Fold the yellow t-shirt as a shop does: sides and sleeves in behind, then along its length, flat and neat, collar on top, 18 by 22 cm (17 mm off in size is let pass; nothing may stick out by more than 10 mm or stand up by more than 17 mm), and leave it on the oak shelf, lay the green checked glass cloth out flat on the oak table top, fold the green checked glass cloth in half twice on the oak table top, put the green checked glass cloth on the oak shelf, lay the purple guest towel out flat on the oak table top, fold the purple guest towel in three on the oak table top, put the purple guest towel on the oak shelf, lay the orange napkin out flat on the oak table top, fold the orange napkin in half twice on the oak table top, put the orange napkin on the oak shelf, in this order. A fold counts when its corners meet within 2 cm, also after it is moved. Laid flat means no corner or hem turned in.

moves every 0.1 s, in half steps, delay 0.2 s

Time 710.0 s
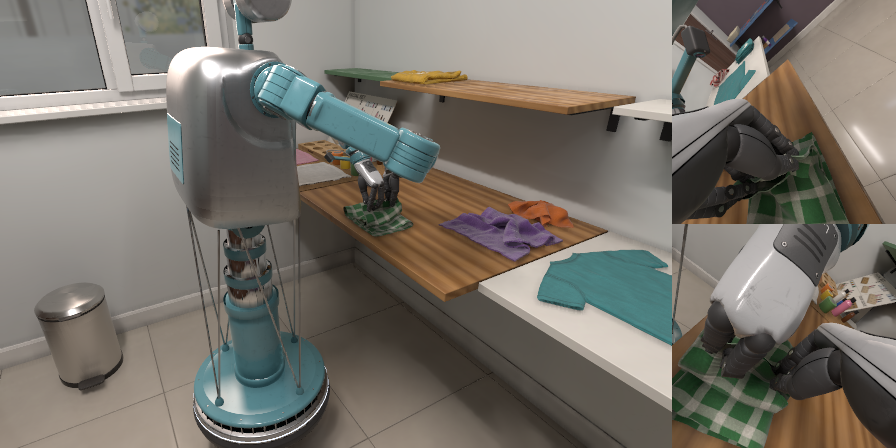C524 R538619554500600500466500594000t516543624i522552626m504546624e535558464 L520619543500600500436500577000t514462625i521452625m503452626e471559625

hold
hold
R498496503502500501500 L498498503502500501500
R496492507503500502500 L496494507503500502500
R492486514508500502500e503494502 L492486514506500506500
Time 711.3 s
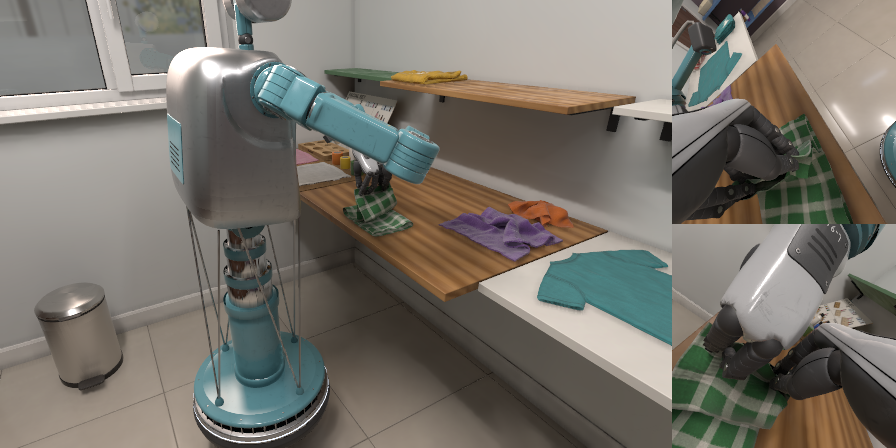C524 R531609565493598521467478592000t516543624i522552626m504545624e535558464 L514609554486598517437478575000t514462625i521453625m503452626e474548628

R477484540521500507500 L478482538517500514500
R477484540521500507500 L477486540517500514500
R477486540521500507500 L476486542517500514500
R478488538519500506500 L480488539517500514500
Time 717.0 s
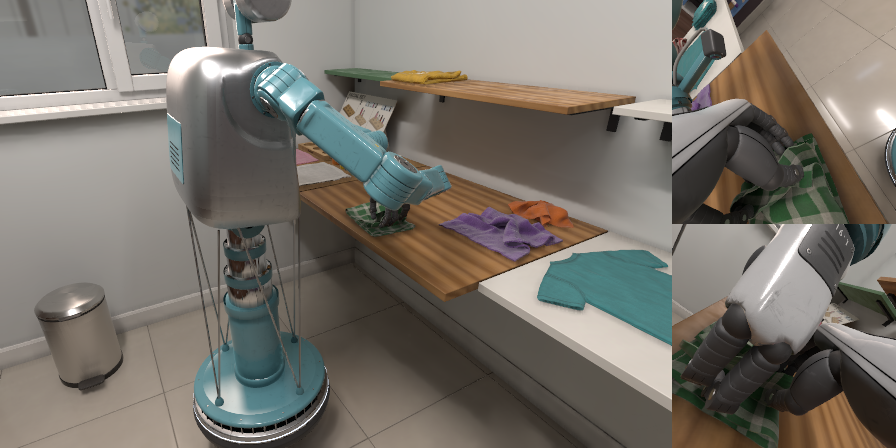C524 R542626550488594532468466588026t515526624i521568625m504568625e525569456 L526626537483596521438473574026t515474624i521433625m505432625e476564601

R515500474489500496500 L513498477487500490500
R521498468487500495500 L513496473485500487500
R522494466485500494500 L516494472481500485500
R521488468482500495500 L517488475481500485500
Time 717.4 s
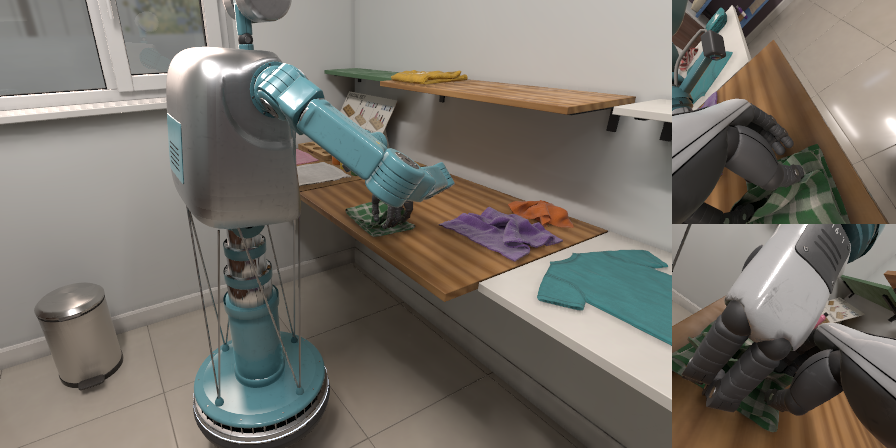C524 R544626546491596526467473590026t515526624i521568625m504568625e525567454 L528626533488598514437481576026t515474624i521433625m505432625e475565601

R520482470481500494500 L515482481481500485500
R519474474481500494500 L511474485483500486500
R519468479483500493500 L508468493485500487500
R518464485483500493500 L505464499486500488500
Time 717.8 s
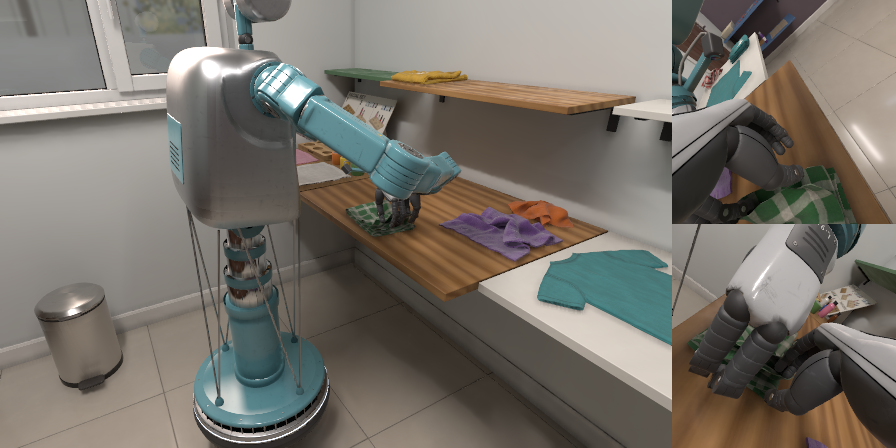C524 R549623539495599513466486593026t515526624i521568625m504568626e527562452 L532622527499600501436499577026t515474624i521433625m505432625e474568602

R515462490482500495500e517470503 L502464504487500490500e494498531
R513462494484500496500 L501464507489500491500e497494530
R510466494489500496500 L501466507491500492500e500488528
R507478495492500498500 L501476505494500494500e503484523
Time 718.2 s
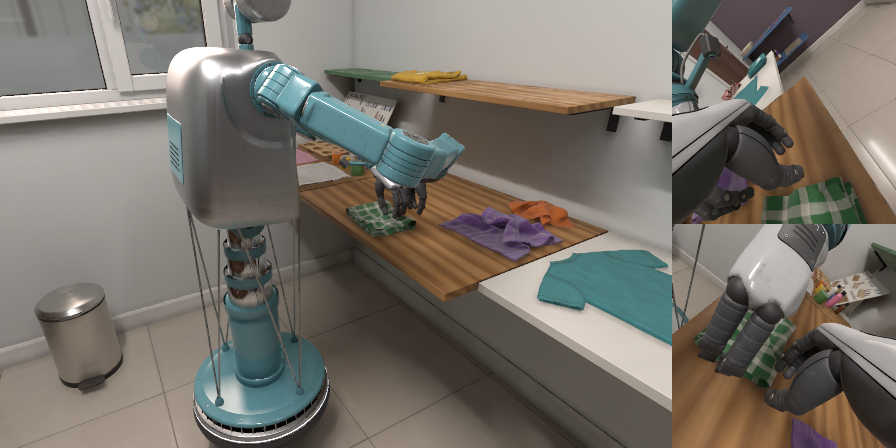C524 R553615535500600501466499594026t515526624i521568625m504568625e530556452 L533615527508599491437512576026t515474624i521433625m505432625e472568607

R504488498494500499500 L501488503497500498500e505484515
Le503492506
R500498500
R500500500
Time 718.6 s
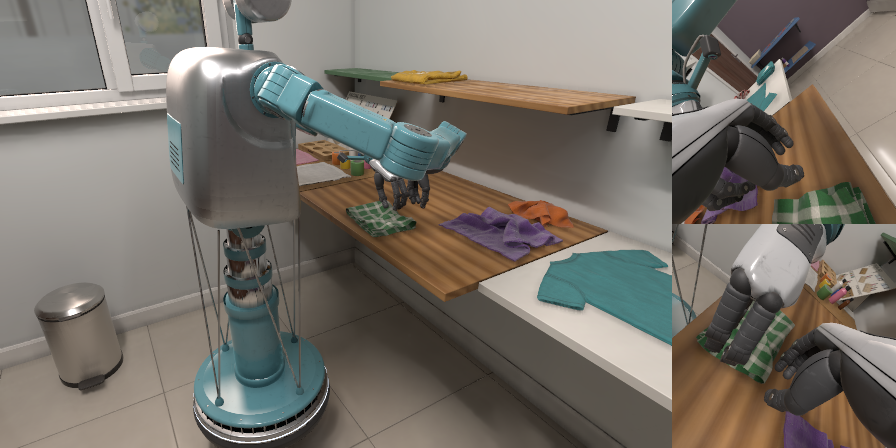C524 R554611534502600495466505594026t515526624i521568625m504568625e532553453 L534610528511599487437517576026t515474624i521433625m505432625e473566612

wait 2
L498504503
L494508506502500501500
L487518511506502506500
L480528519509504508500
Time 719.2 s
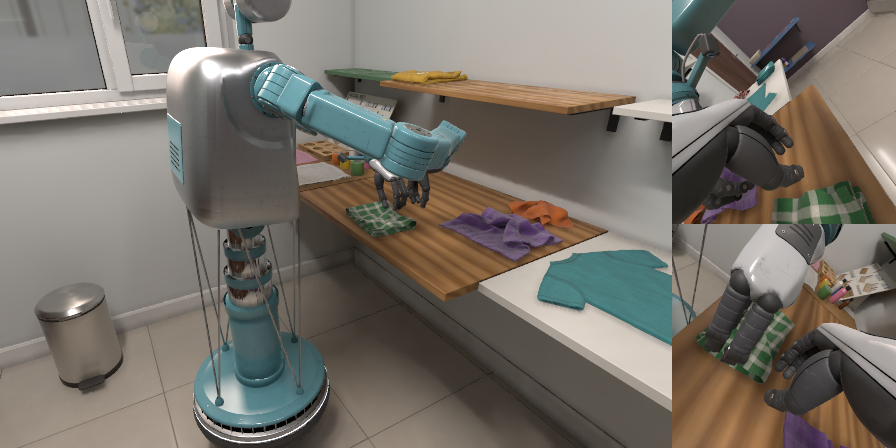C524 R554611534502600495466505594026t515526624i521568625m504568625e532552453 L533611528511599487437517576026t515474624i521433625m505432625e473565613

L476538526513504510500
L474542526513504510500
L475542525511504509500
L477540519509504508500
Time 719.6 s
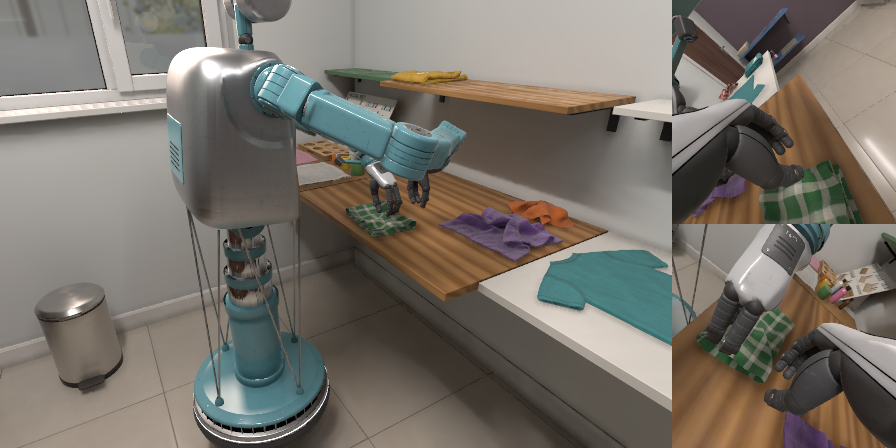C524 R554611534502600495466505594026t515526624i521568625m504568626e532552453 L529617533505600494438508578026t515474624i521433625m505432625e472566614

L485536514506502506500
L490532510
L492530507
L494526503
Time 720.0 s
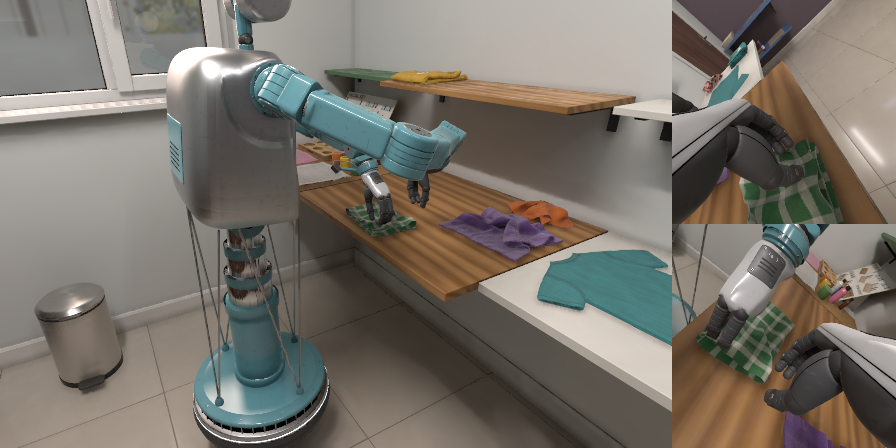C524 R554611534502600495466505594026t515526624i521568625m504568625e532552453 L524626537500600500440500580026t515474624i521433625m505432625e470568615

L497520501e488518493
L498516499e487520490
L498512499e492514493
L499508502
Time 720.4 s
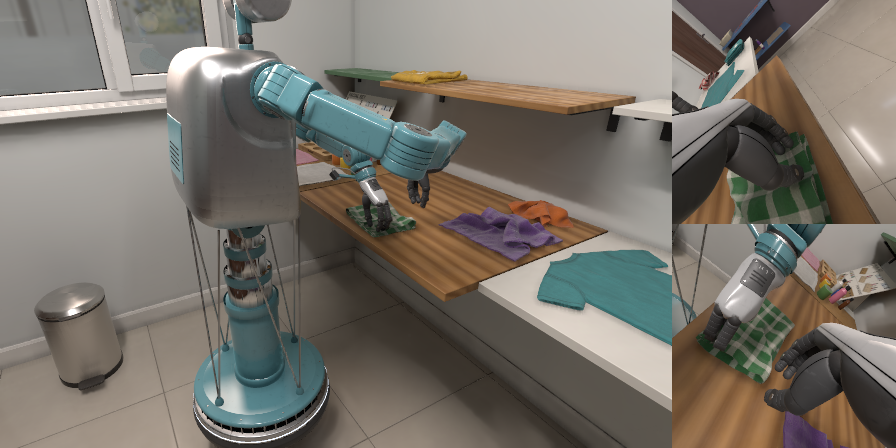C524 R554611534502600495466505594026t515526624i521568625m504568625e532552453 L523631537500600500440500580026t515474624i521433625m505432625e468571615

hold
hold
L500500500m499500500
L500494500
L499484502m499501500
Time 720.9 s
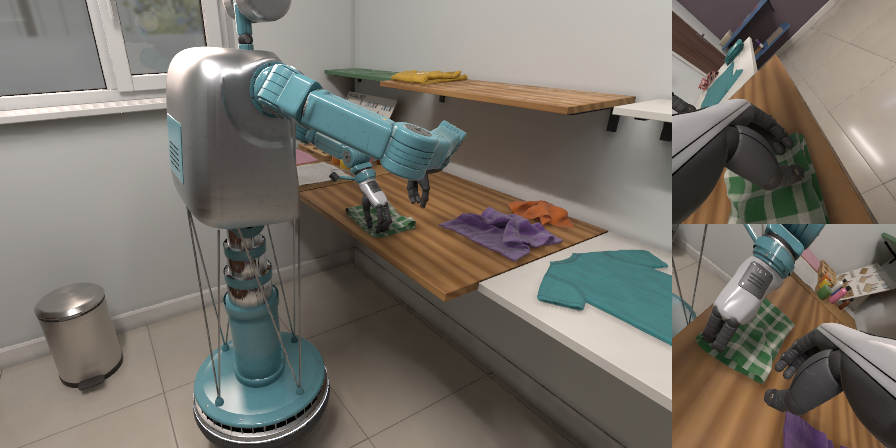C524 R554611534502600495466505594026t515526624i521568625m504568626e532552453 L523632537500600500440500580026t515474624i521433625m504432625e467573614

L501472503
L500460504
L498456508500496500500m501500500
L498456512500494500500
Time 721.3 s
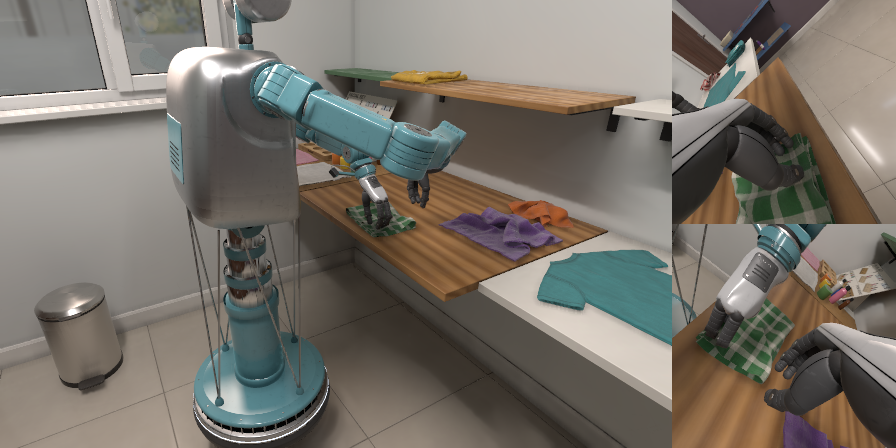C524 R554611534502600495466505594026t515526624i521568625m504568626e532552453 L523627538500600500440500580025t515474625i521433625m503433625e467572616

L497456517500492500500
L497462517500492500500
L497470517502492501500
L499480511
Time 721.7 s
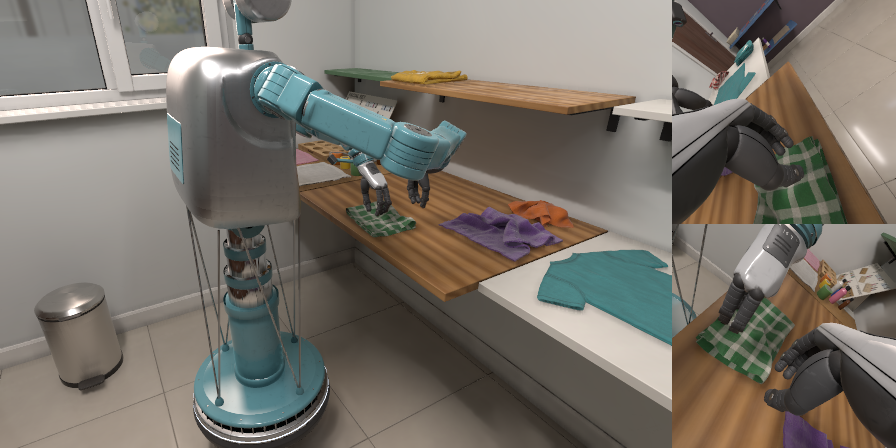C524 R554611534502600495466505594026t515526624i521568625m504568626e532552453 L523618541501600500436501577025t515474625i521433625m504433625e468569620

L499490506500498500500
L499496502
hold
hold
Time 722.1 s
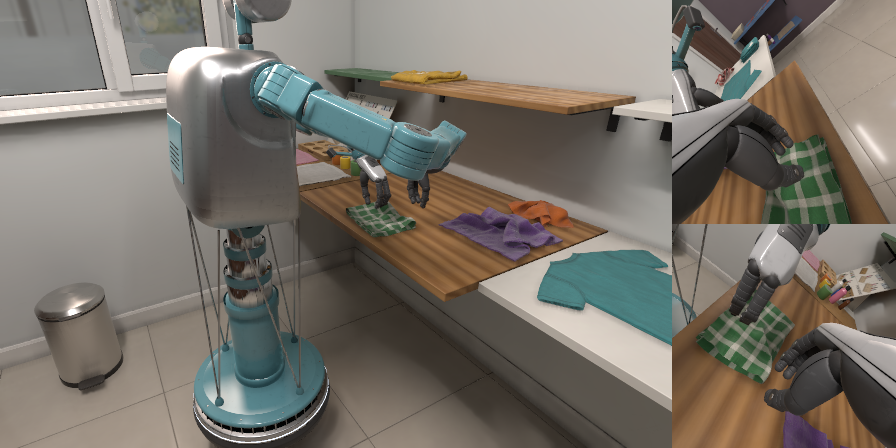C524 R554611534502600495466505594026t515526624i521568625m504568626e532552453 L522614543500600500434500575025t515474625i521433625m504433625e468567622

L501504498t500503500i500498500m500497500
L500508496501504503500t500505500i500495500m500495500
L501518489501510503500m500495500
L503528483502516501500
L502536480503520502500
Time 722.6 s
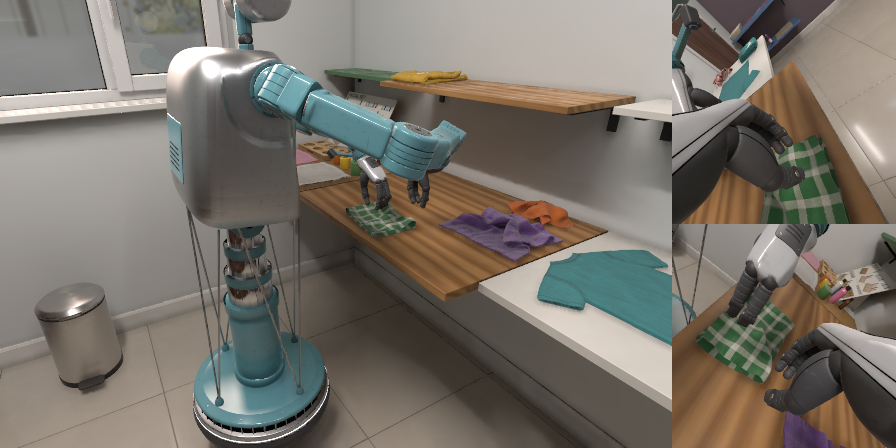C524 R554611534502600495466505594026t515526624i521568625m504568625e532552453 L522615542499600500435499576032t515477625i521430625m504430625e468567622

L502538480503520502500
L502536485502516501500
L500534491500512500500
L499528493
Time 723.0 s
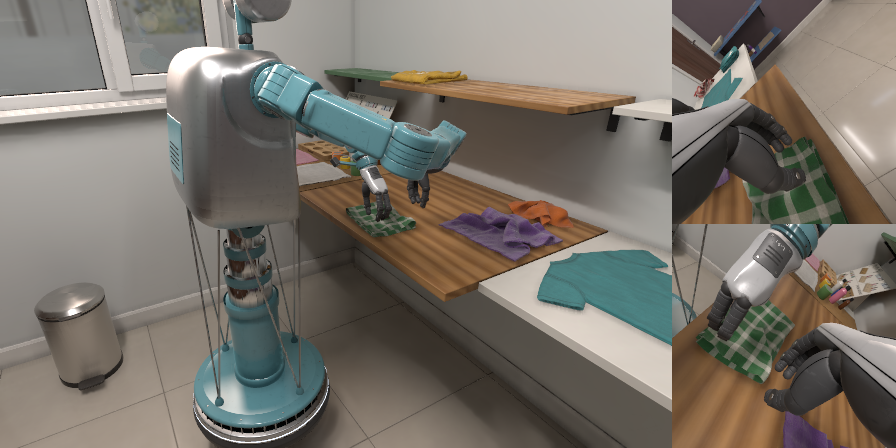C524 R554611534502600495466505594026t515526624i521568625m504568625e532552453 L523623538498600503446497584036t515479625i521428625m504428625e470568617

L499522495500502500500
L500518496
L501518498
L501514498
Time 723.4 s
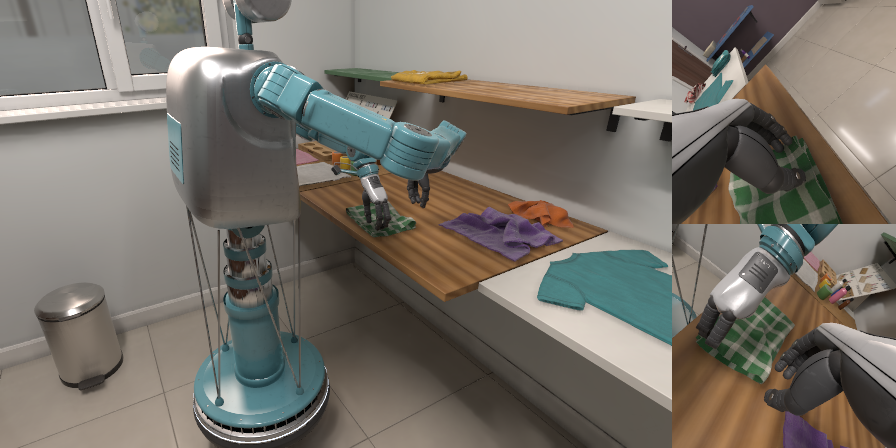C524 R554611534502600495466505594026t515526624i521568625m504568626e532552453 L523628537498600503450497586036t515479625i521428625m504428625e469570614

L501510498
L501508498
hold
hold
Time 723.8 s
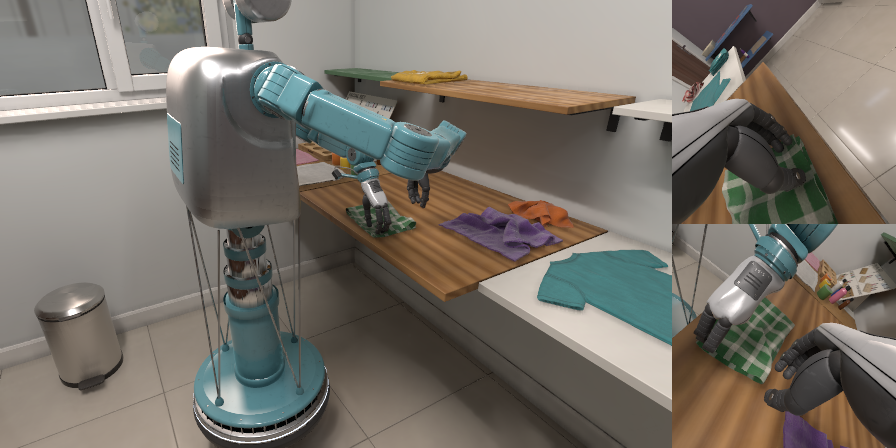C524 R554611534502600495466505594026t515526624i521568625m504568626e532552453 L523631536498600503450497586036t515479625i521428625m504428625e469571612

L500502500
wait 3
Lt500495500i500502500m500502500
L499502502t500494500i500505500m500504500
L498502503m500504500
L497502505t501492499m500502500
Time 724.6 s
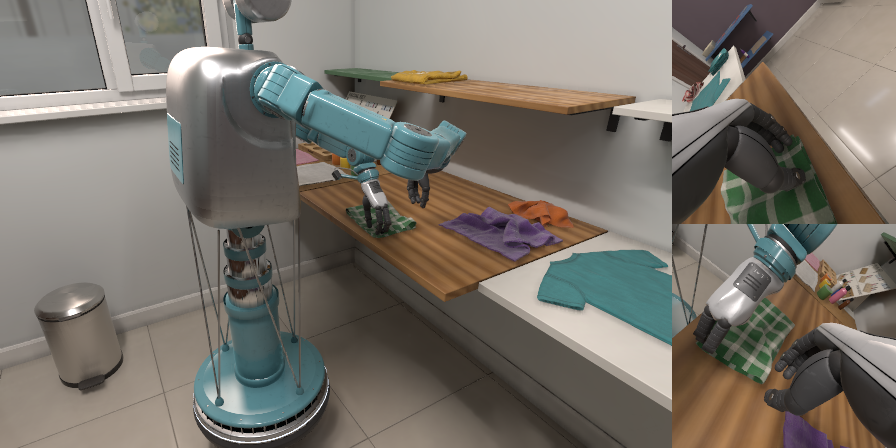C524 R554611534502600495466505594026t515526624i521568625m504568625e532552453 L523632536498600503450497586033t515477625i521429625m504429625e469571612

L497502505t502479494i499511497m500506498
L498502503t503472490i499517495m500509497
Lt502483494i500512496m500507498
Lt500498500i500502500m500502500
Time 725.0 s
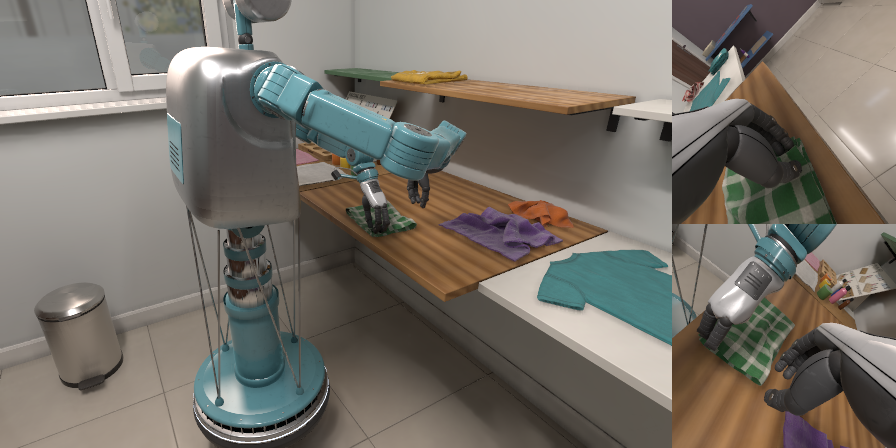C524 R554611534502600495466505594026t515526624i521568625m504568625e532552453 L522632537498600503450497586012t516463622i521438624m504434624e468572613

L500500500t499503502i500500501
Lt499505502i500499501m500499501
Lt499505502i500498501m500499501
Lt499505502
Lt500504502i500497501m500499501
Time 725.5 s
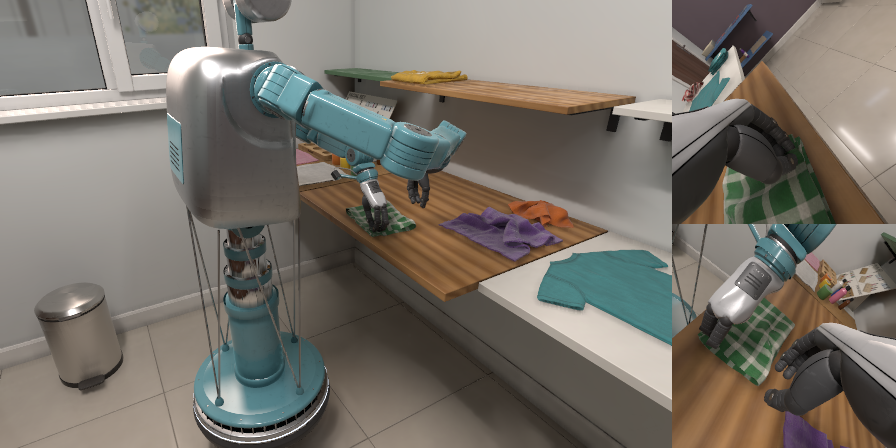C524 R554611534502600495466505594026t515526624i521568625m504568625e532552453 L522632537498600503450497586004t516459622i521441624m504438623e468572613

L500500500t500504501
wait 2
Lt500502501i500498501
Lt500506501i500495501m500497501
Lt500509501i500493501m500495501
Lt500509501i501493501m500495501
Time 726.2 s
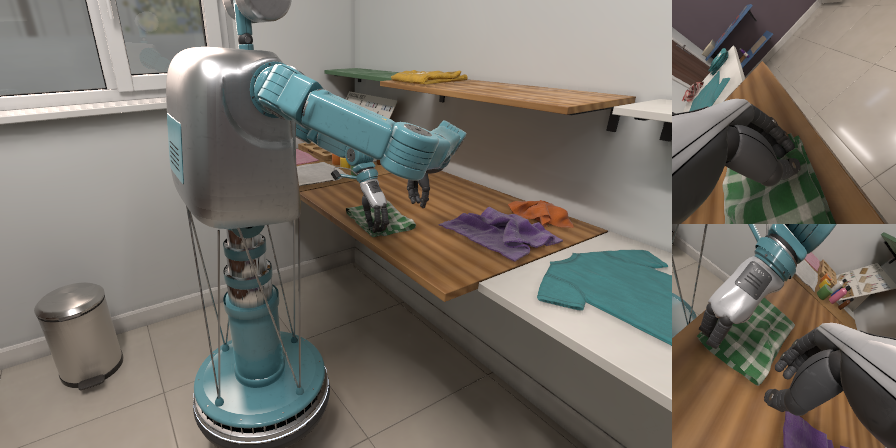C524 R554611534502600495466505594026t515526624i521568625m504568625e532552453 L522632537498600503450497586012t515465623i521439625m504437624e468572613

Lt500507500i501493500m500495500
Lt500506500m500496500
Li500495501m500496501
Lt500503500i500497501
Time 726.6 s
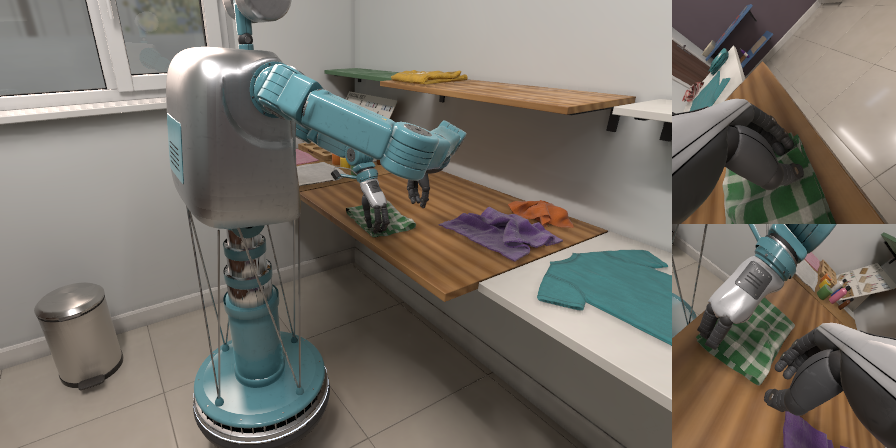C524 R554611534502600495466505594026t515526624i521568625m504568626e532552453 L522632537498600503450497586025t515473624i521433625m504433625e468572613

L501500498m499498501
L502498497
L502498492t500499500i500501500
L502496492t500494499i500504499m500502499
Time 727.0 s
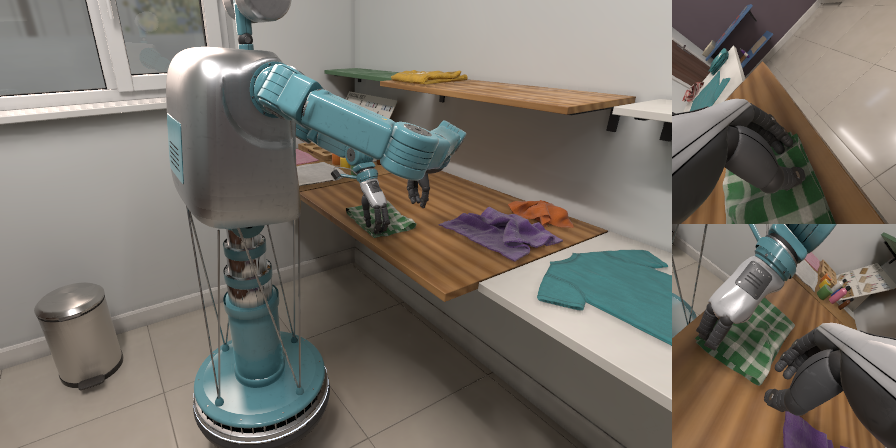C524 R554611534502600495466505594026t515526624i521568625m504568625e532552453 L522631537498600503450497586031t515477624i521430626m504430625e468572613

L502496492t501489498i500507498m501504499
L504496493t501489498i500507498m501504499
L504494493
L504494493t500498500i500502500m500502500
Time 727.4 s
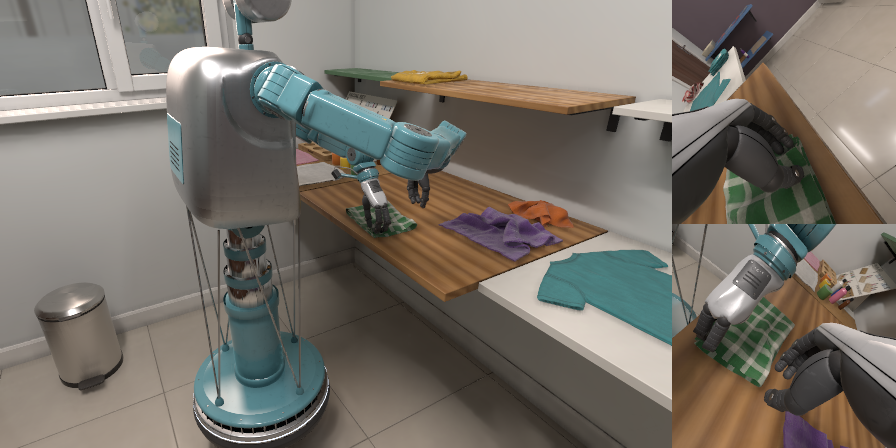C524 R554611534502600495466505594026t515526624i521568625m504568625e532552453 L523631536498600503450497586024t515472623i521434625m504432625e469571612

L502492492t499509502i500494502m500497501
L502492492
L504490493e508488498
L505488496
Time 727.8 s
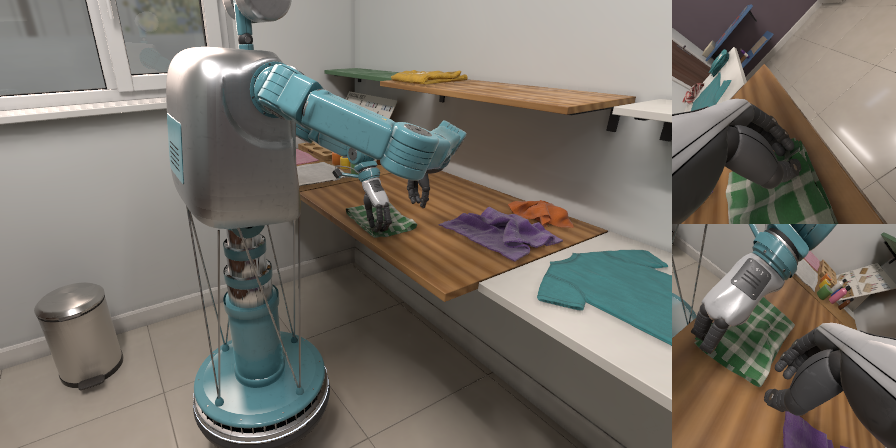C524 R554611534502600495466505594026t515526624i521568625m504568625e532552453 L523630534498600503450497586017t516468623i521437624m504434625e470571610

L503484499
L499480502
L500478504
L501478507
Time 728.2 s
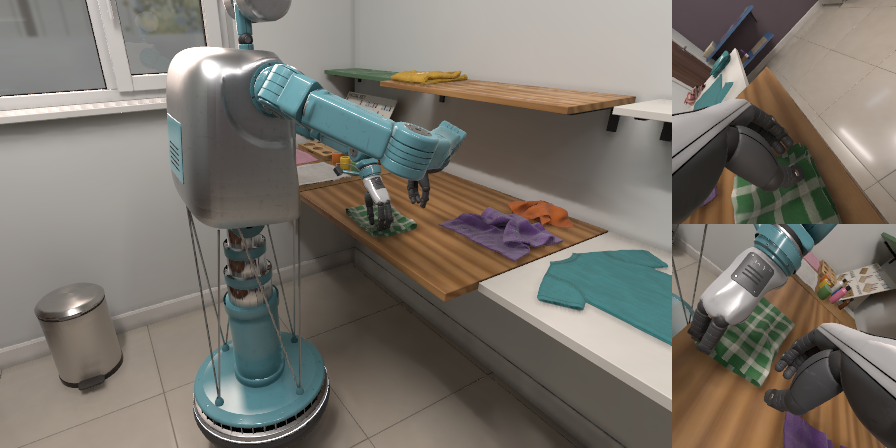C524 R554611534502600495466505594026t515526624i521568625m504568625e532552453 L524627533498600503450497586028t515475624i521432626m504431625e471569610

L501480507
L500488504
L499494502
hold
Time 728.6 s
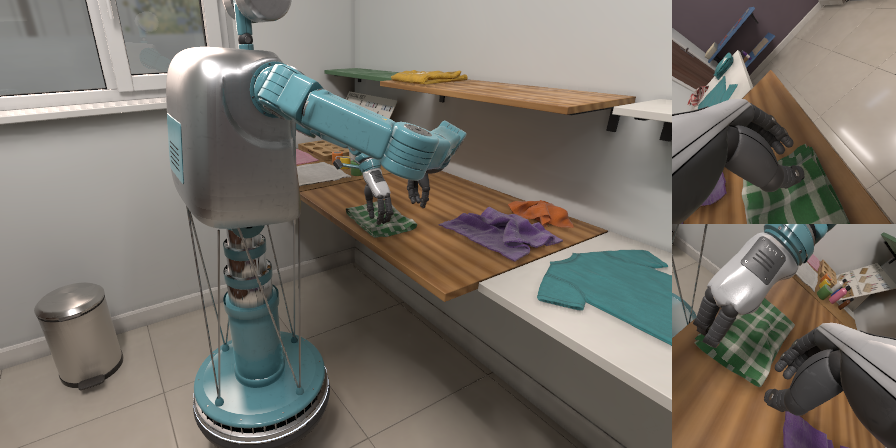C524 R554611534502600495466505594026t515526624i521568625m504568626e532552453 L524622534498600503450497586028t515475624i521432626m504431625e472567612

hold
Rt500499500i500501500m500501500
Rt500495500i500505500m500505500 L500496504500498500500
R499498502 L497488510500494500500
R499494502 L493476521498488499500
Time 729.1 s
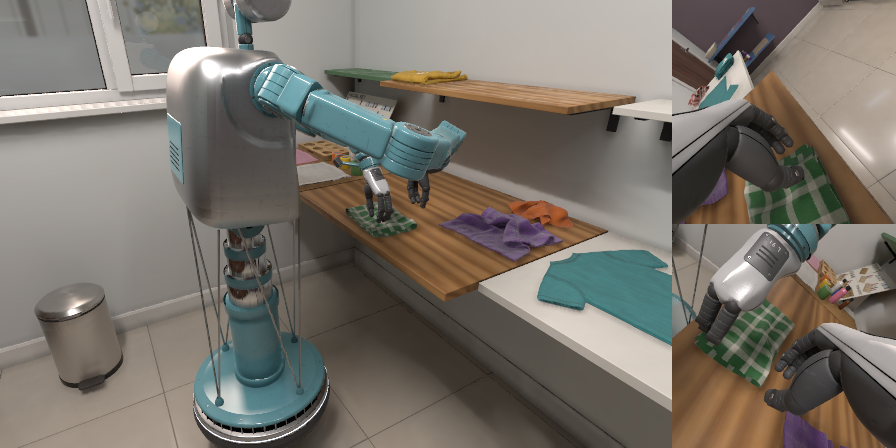C524 R554611534502600495466505594027t515526624i521568625m504568626e532552453 L524621535498600503450497586028t515475624i521432626m504431625e472567613

R498492503 L489464531497480498500
R497492505 L488456541498474499500
R496492507 L484452548498472499500
R490492513 L480458555498472499500
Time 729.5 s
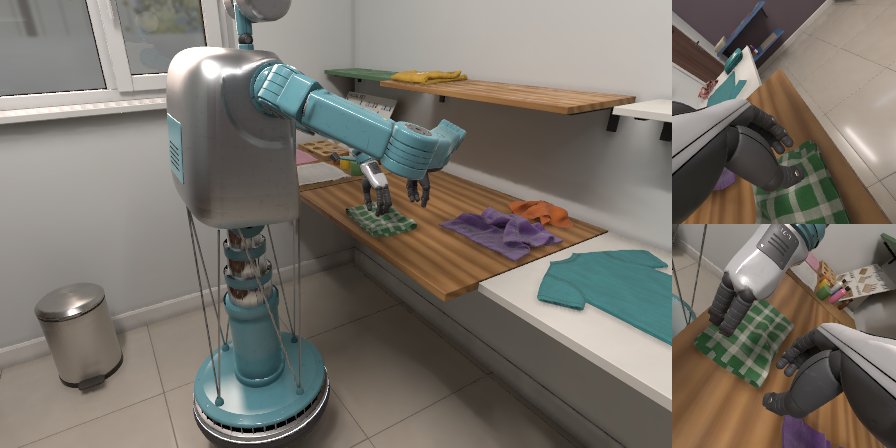C524 R554610534502600495466505594036t515521624i521573625m504573626e532552453 L523617539499600501442498582028t515475624i521432626m504431625e470566618

R486494520502498501500 L475468564498474499500
R481498526 L473476572500476500500
R478500531503500499500 L470484577500478500500
R477500533504500500500 L468488581500480500500e450492564
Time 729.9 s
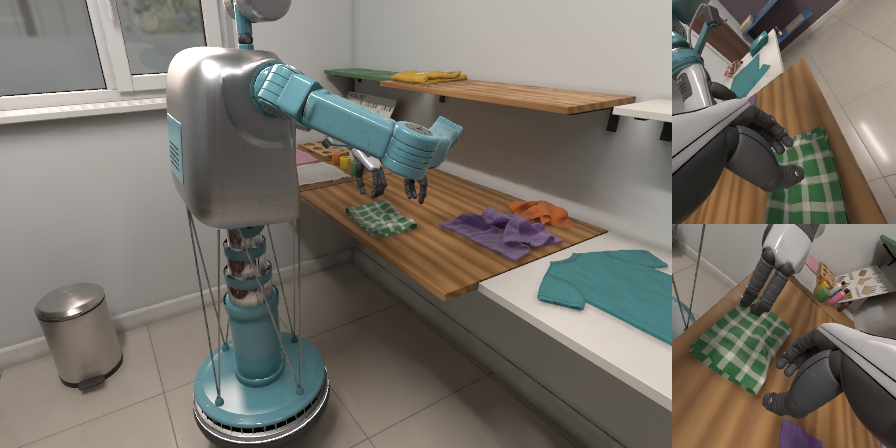C524 R552608537501600495466505594036t515521624i521573625m504573626e532552454 L518608551500600500427500568028t515475624i521432626m504431625e464565630

R477500533 L468488581500480500500e447488562
R477500533502498501500 L470486582502478501500
R477500533502498501500 L468488581501478503500
R474500534503500502500 L468488581500478500500
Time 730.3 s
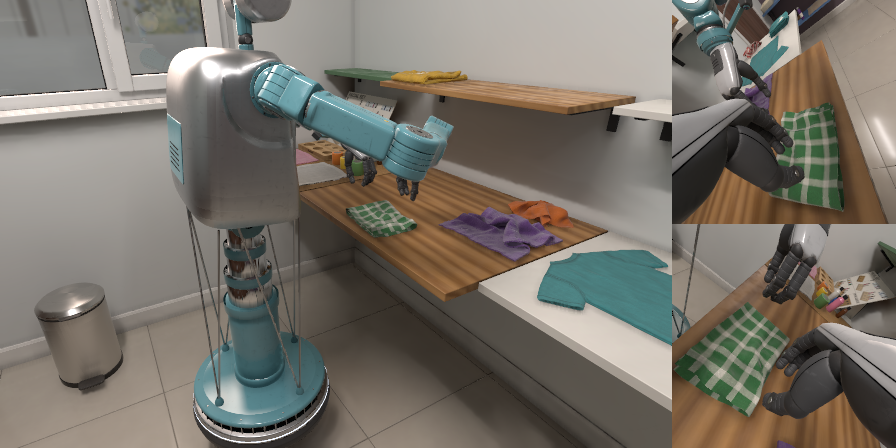C524 R547608544501600498465503594036t515521624i521573625m504573626e533554457 L512604568501600500417501556028t515475624i521432626m504431625e453564643

R474500534 L470488582500478500500
R473504535502500501500 L468490581502478501500
R470508540502498501500 L468492581502478501500
R465512545 L467496582500480500500
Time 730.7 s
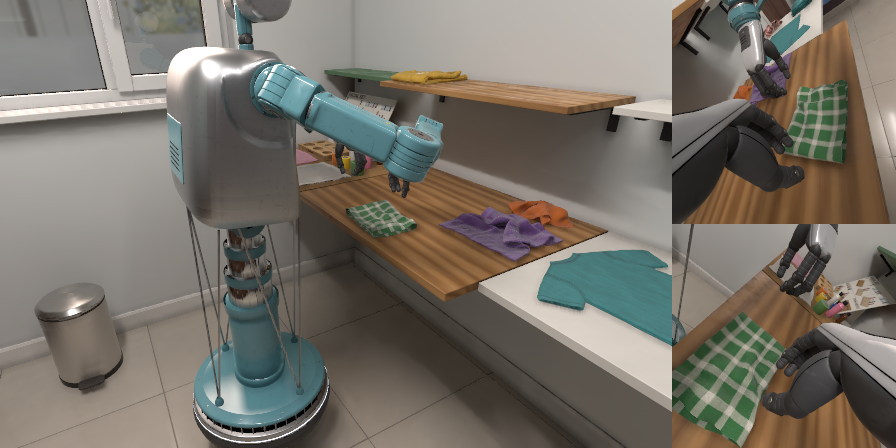C524 R542608551500600499465501594036t515521624i521573625m504573626e534557461 L505602585501600500409501541028t515475624i521432626m504431625e439561654

R462516550 L467498582499480502500e424470533
R460520553 L465500581499478502500e425468526
R459522552 L466500580500478500500e424468521
R459522552 L466500580500478500500
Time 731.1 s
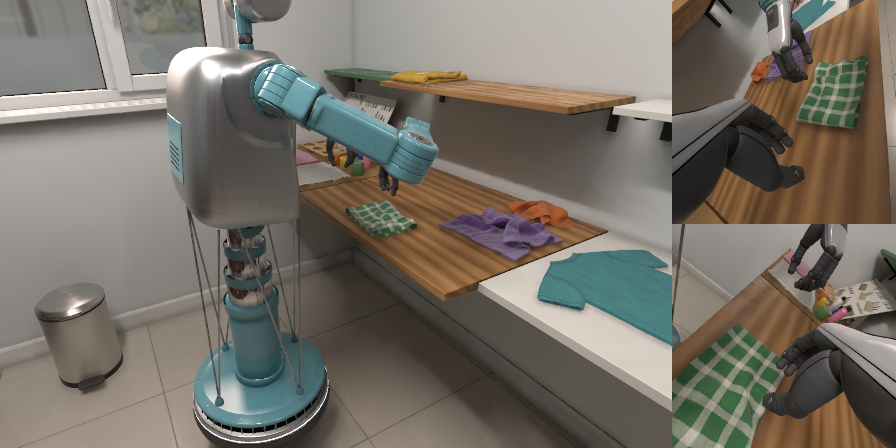C524 R535611561500600500464500593036t515521624i521573625m504573626e535560469 L498600603500600500403500526028t515475624i521432626m504431625e423557662

R460520551 L468500581502478501500
R464520546 L470500573502480501500
R468518540e496510539 L474500561500484500500
R477512528 L482500543500488500500
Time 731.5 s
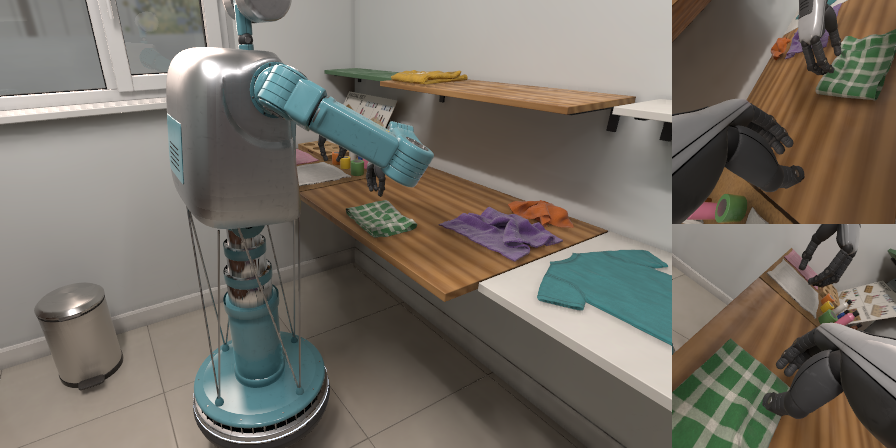C524 R526615572500600500464500593036t515521624i521573625m504573626e535565479 L491600620500600500400500510028t515475624i521432626m504431625e407550665

R488506516 L491500525
R496504507 L497502510
L499500502500498500500
hold
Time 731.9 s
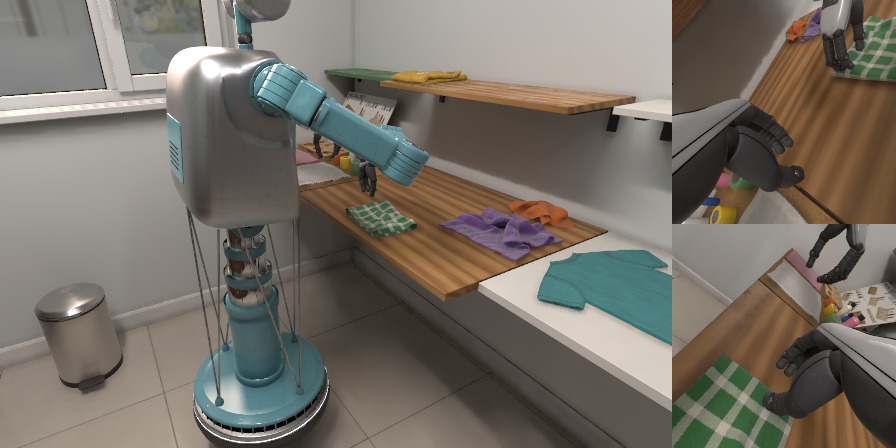C524 R521618579500600500464500593036t515521624i521573625m504573626e534567486 L486600630500600500400500501028t515475624i521432626m504431625e398545666

L500500500
R500500500500498500500t500498500i500502500m500502500
R500502500
R500508500498500499500
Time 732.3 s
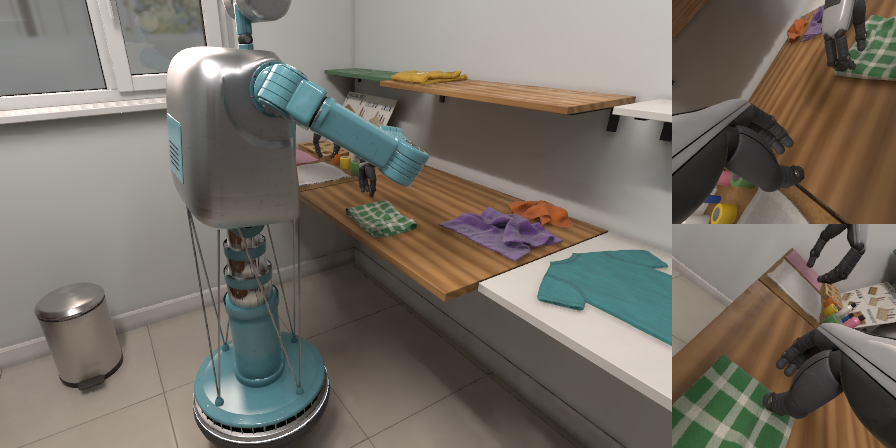C524 R521618579500600500464500593036t515521624i521573625m504573626e534567486 L486600630500600500400500500028t515475624i521432626m504431625e398545666

R499518497497500498500
R499528497495500497500
R501534498492500498500
R501538498492500498500
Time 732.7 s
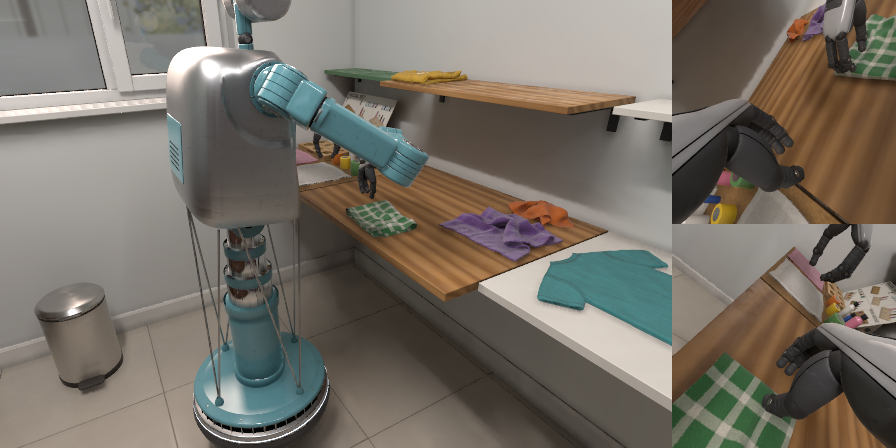C524 R521620579501600499463501593040t515520624i521575625m504575626e534568486 L486600630500600500400500500028t515475624i521432626m504431625e398545666

R500536500
R500530500498500499500
R500524500
R500520500
